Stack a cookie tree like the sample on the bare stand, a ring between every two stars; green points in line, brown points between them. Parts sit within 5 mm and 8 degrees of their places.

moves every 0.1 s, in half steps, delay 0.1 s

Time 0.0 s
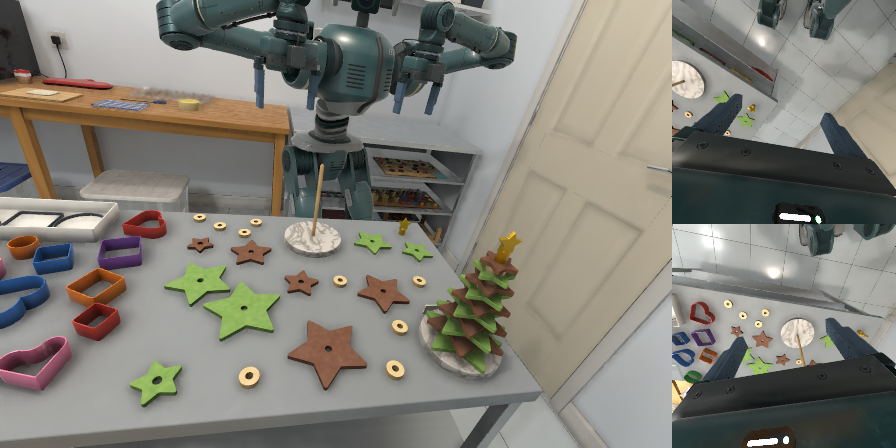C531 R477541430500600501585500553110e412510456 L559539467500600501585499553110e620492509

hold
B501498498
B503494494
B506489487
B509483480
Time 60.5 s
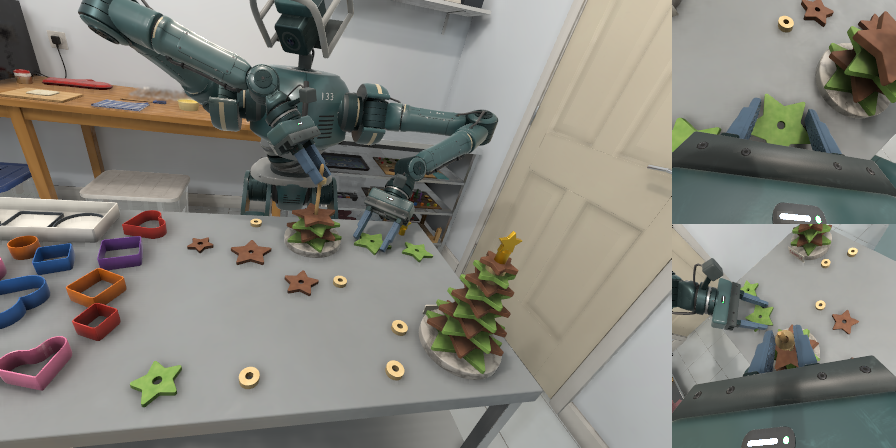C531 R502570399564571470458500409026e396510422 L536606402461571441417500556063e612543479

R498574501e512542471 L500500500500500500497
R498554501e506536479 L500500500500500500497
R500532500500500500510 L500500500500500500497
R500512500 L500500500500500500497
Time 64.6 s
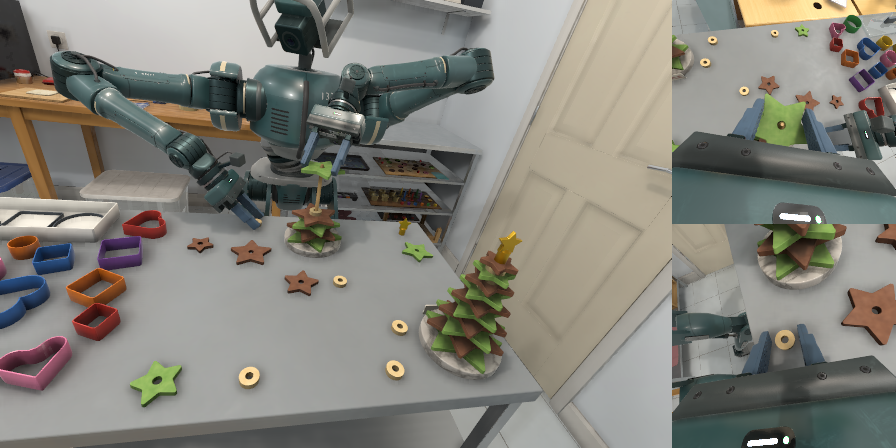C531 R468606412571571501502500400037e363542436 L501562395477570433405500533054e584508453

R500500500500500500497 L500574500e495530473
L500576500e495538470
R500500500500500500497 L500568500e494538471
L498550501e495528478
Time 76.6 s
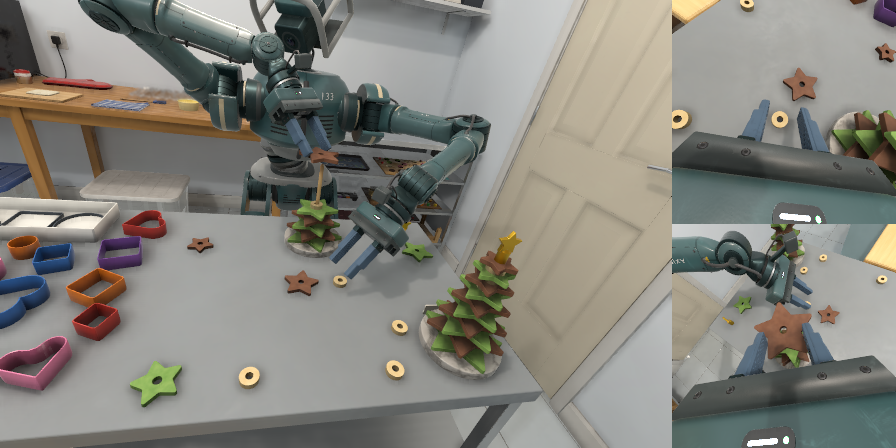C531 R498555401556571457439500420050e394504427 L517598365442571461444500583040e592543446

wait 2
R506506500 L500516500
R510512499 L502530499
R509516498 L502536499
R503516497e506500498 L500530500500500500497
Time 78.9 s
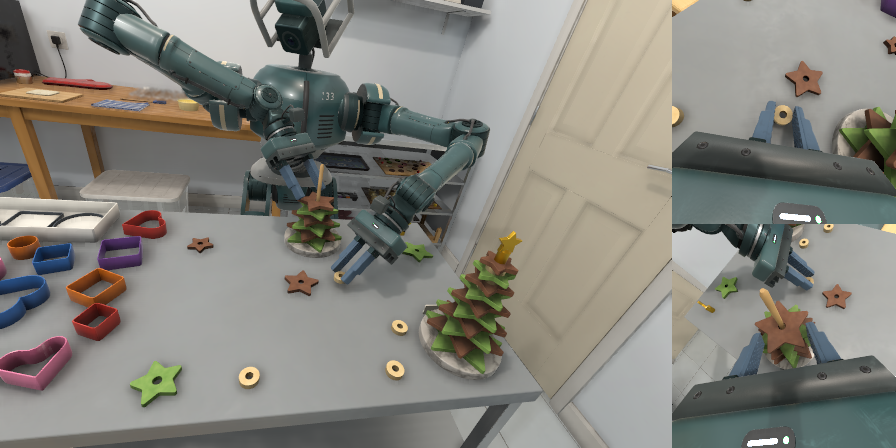C531 R496577403556571457440500420057e395512420 L517601365442571461444500583025e592544446

R451490418500516500500e462506520 L484410540500504500500
R458504402500522500497e481514503 L481410548
R466516392500524500500e499518490 L480412551500504500500
R473520391500522500497e510520484 L480414551500504500500e506452526
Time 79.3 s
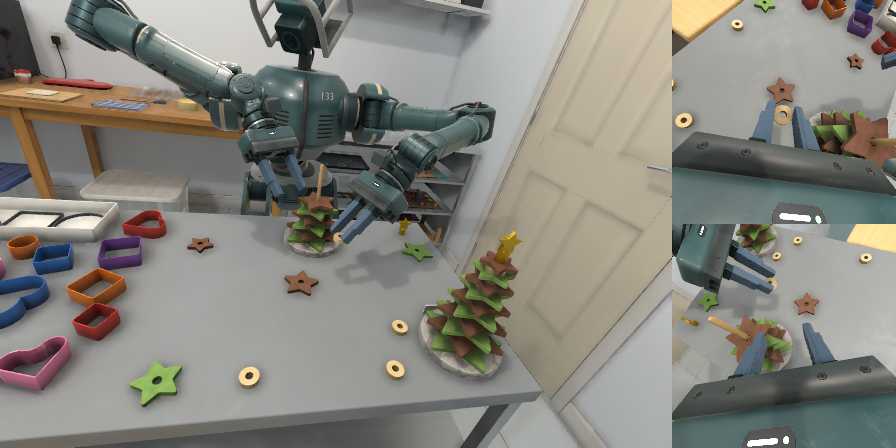C531 R486574388552571451431500427051e387513424 L514582373441571461446500584025e595535451

R476522392500522500500e519518479 L479414552501504502500e504454526
R479522392500524500497e526518475 L477414554503504500500
R485522390500524500500e533518471 L477418556500504500500
R490522390500522500497e542518469 L477426559500504500500
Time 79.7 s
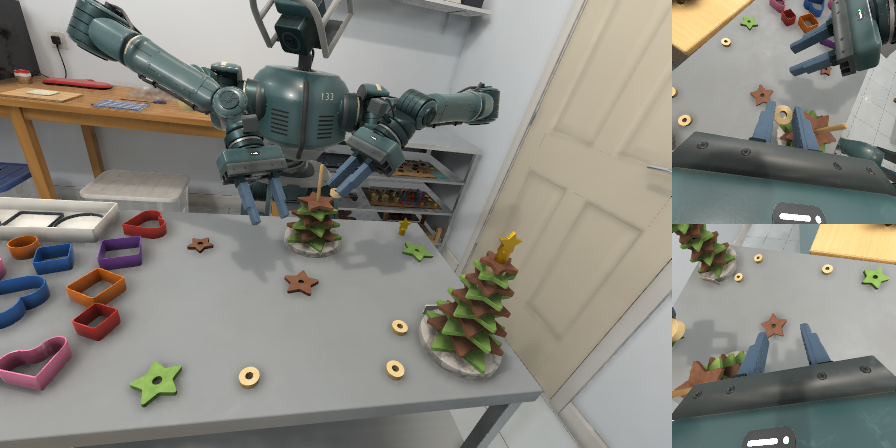C531 R481578365543571444420500440045e390517420 L509564384440571463448500585025e597525456

R496522390497522500500e551520467 L475448560500504500500
R503522390497524500500e561522467 L476474555
R512522390500524500500 L478496539
R520522391500522500500 L487506522
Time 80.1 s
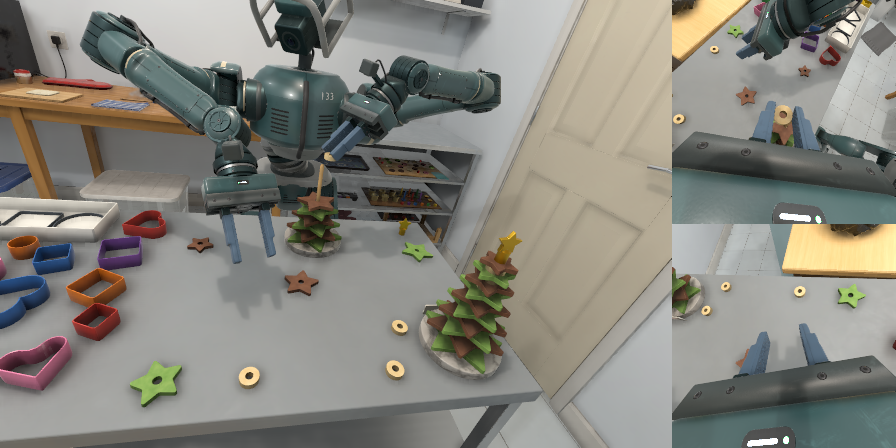C531 R479583342533571437411500453042e401521413 L504552397439571464450500586025e597519461

R525526394499522498500 L494510508
R526530399499522498497 L497510503500502500500
R524540417500516500500
R519546439498510501500 L500504500
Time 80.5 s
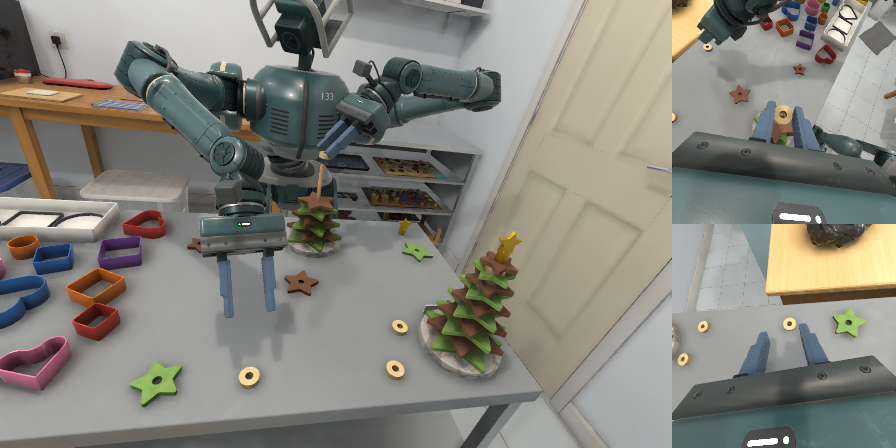C531 R483589320523571433405500468042e419531407 L502554400439571465450500587025e597518462

R510540465
R507528486
R504518499499500498500
R504512502
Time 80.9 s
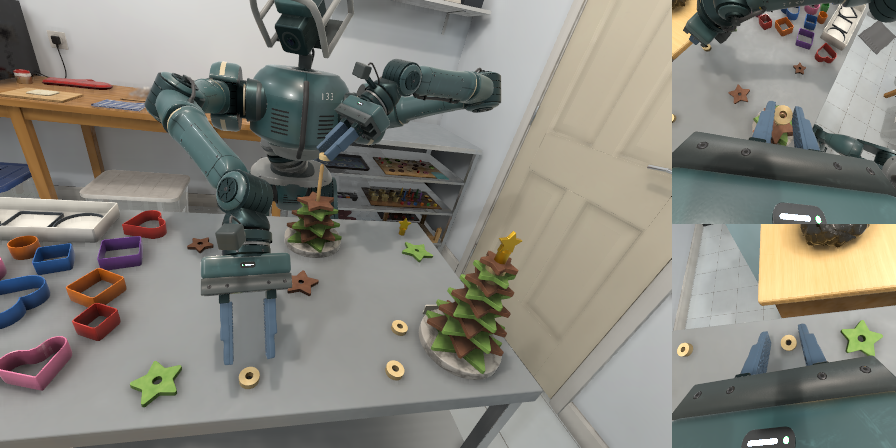C531 R485596311519571432404500473039e429541405 L502554400439571465450500587025e597518462

R500506500
hold
hold
hold
L494504500
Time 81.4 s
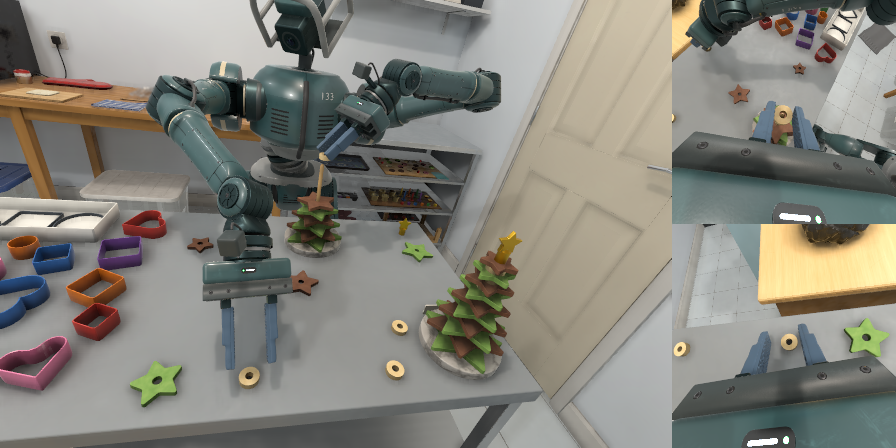C531 R486598311519571432404500472039e429542405 L502554400439571465450500587025e597519462

L492510499
L492514499
L497518500
L500522500
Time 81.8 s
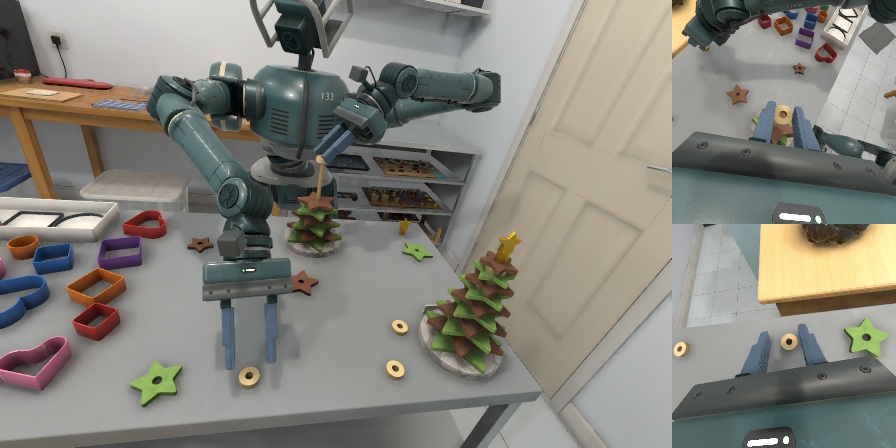C531 R486598311519571432404500473039e429542405 L501556399439571465450500587025e597519461

L500528500
L500542500
L500558500
L500572500
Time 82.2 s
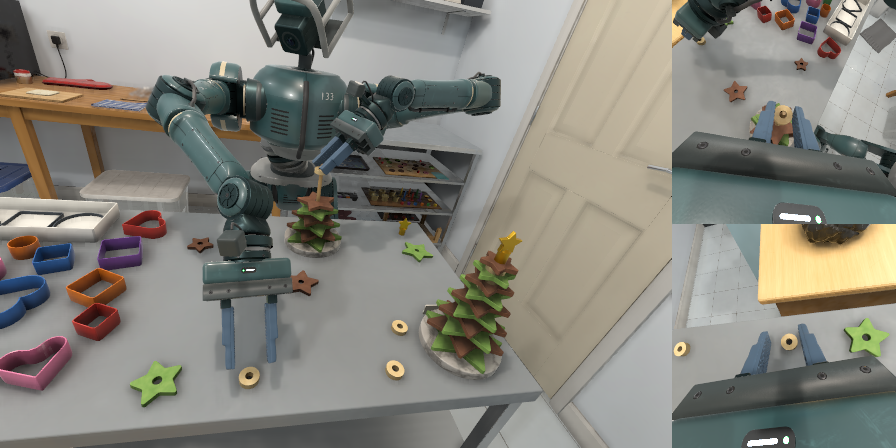C531 R486598311519571432404500473039e429542405 L501564399439571465450500587025e597521460

L500574500e501518489
L500556500e501514492
L501532502500500500510e499508496
L501514502e499502498
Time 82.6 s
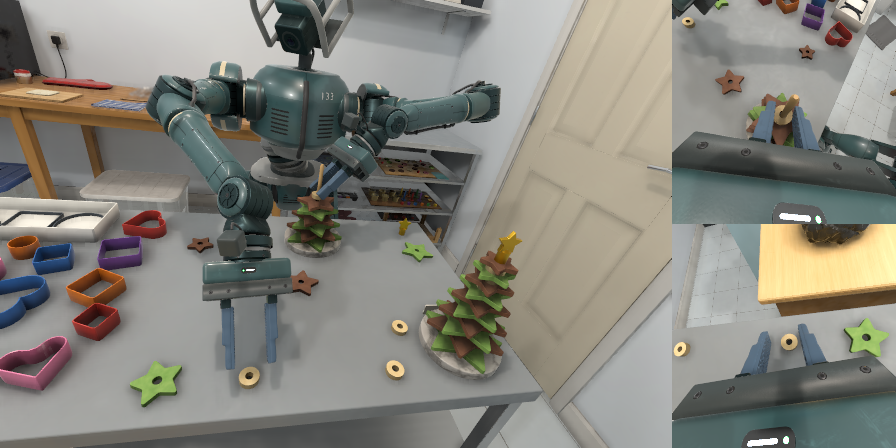C531 R486598311519571432404500473039e429541405 L501577399439571465450500587025e597525458

L500504500
hold
hold
hold
L518482509
